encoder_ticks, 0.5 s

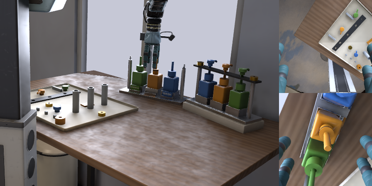R joints 83 45 -113 57 -78 65 13, 554 -391 144, -2 0 -100, -100 5 2, 97, tips 19 -56 131, 19 57 132, -19 57 131, -19 -57 132. L joints 114 38 -96 95 -70 98 -33, 472 144 453, 0 0 -100, 0 -100 0, 112, tips 19 66 131, 19 -66 131, -19 -66 131, -19 66 131. Torso joints 840. Base. Camera -1075 -464 478, 96 7 -28, 9 -99 6
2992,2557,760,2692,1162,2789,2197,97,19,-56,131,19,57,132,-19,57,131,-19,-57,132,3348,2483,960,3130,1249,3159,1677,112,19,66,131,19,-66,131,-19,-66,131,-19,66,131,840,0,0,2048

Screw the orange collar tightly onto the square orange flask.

3123,2743,704,3121,1036,2806,2329,61,19,-35,131,19,39,132,-19,37,131,-19,-38,131,3346,2483,958,3133,1247,3156,1677,112,19,66,131,19,-66,131,-19,-66,131,-19,66,131,843,0,0,2048
